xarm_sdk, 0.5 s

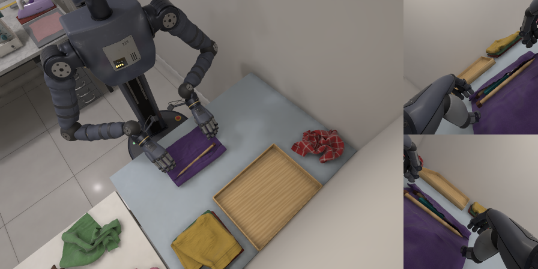R 491 -62 861, 45 12 -88, 85 23 47, 41, tips 15 19 124, 21 74 126, 4 74 126, -12 75 121, -28 77 109. L 463 154 861, 47 0 -88, -88 0 -47, 40, tips 15 -19 125, 21 -74 126, 4 -74 125, -12 -75 122, -27 -77 109. Base. Camera 939 -85 1835, -44 20 -88, 53 84 -8
right.set_servo_cartesian([491.2, -61.6, 860.8, 152.0, 0.0, 105.0])
right.set_gripper_position(361)
right.move_thumb(15.4, 18.6, 124.5)
right.move_index(21.0, 74.3, 125.5)
right.move_middle(3.9, 74.4, 125.6)
right.move_ring(-12.1, 75.0, 121.4)
right.move_little(-27.8, 76.6, 109.2)
left.set_servo_cartesian([462.6, 154.4, 860.6, -152.2, 0.0, -90.1])
left.set_gripper_position(353)
left.move_thumb(15.3, -19.3, 124.5)
left.move_index(20.6, -74.1, 125.5)
left.move_middle(4.1, -74.3, 125.0)
left.move_ring(-12.3, -75.0, 121.5)
left.move_little(-27.4, -76.7, 109.1)
base.move(0.0, 0.0, 0.0)

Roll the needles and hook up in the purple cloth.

right.set_servo_cartesian([477.0, -63.0, 867.4, 157.6, -0.3, 105.5])
right.move_thumb(15.4, 18.8, 124.5)
right.move_index(20.6, 75.1, 125.1)
right.move_ring(-12.1, 75.1, 121.4)
right.move_little(-27.7, 76.7, 109.2)
left.set_servo_cartesian([449.6, 152.2, 867.4, -157.9, 0.1, -90.3])
left.set_gripper_position(355)
left.move_thumb(15.1, -19.4, 124.5)
left.move_index(20.5, -73.9, 125.5)
left.move_middle(4.1, -74.2, 125.0)
left.move_ring(-12.2, -75.1, 121.5)
left.move_little(-27.4, -76.8, 109.0)
base.move(0.1, 0.0, 0.0)
